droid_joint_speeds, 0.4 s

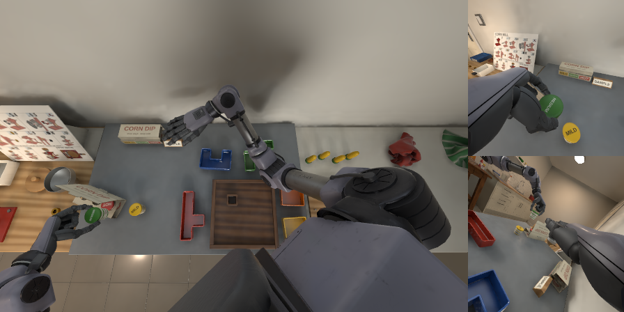R joints 21 1 107 63 -97 -51, 509 -77 1007, 9 43 -90, 19 88 44, 30, tips 55 104 74, 30 143 97, 5 154 102, -20 145 97, -44 122 86. L joints -1 55 118 67 -57 34, 491 353 1022, 2 -53 -85, -100 -2 -1, 31, tips 15 -14 124, 23 -75 125, 5 -45 63, -12 -43 55, -28 -40 51. Torso joints 500. Base. Camera 199 -33 1584, 24 -20 -95, -65 -76 0

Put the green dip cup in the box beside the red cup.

[0.00, 0.00, 0.00, 0.00, 0.00, 0.00, 0.69, 0.000, 0.000, 0.000, 0.000, 0.000, 0.000, 0.000, 0.000, 0.000, 0.000, 0.000, 0.000, 0.000, 0.000, 0.000, 0.60, -0.20, -0.84, 0.30, -0.30, -0.67, 0.84, 0.000, 0.000, 0.000, 0.000, 0.000, 0.000, 0.000, 0.000, 0.000, 0.000, 0.000, 0.000, 0.000, 0.000, 0.000, 0.000, 0.000, 0.000, 0.000]
